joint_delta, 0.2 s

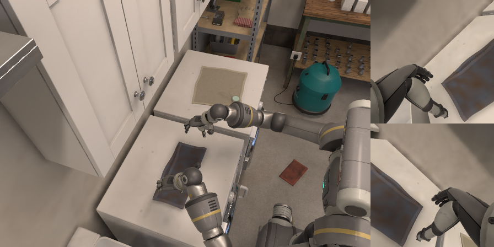R joints 59 32 -34 89 33 -82 28, 691 -219 152, 1 0 -100, 100 0 1, 75, tips 12 -4 104, 18 84 105, 3 83 105, -11 83 103, -23 82 88. L joints 71 23 -56 86 33 -82 46, 693 82 153, 0 0 -100, -100 1 0, 75, tips 12 4 104, 18 -83 105, 3 -83 105, -10 -83 103, -23 -80 90. Torso joints 257. Camera 425 546 1239, 24 -58 -78, -94 -34 -3

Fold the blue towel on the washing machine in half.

R488516508544508475514506t500494499i500504499m500505500r500506500l500505497 L501519493546511476522506t500505499i500494499m500494500r500493500l499493497
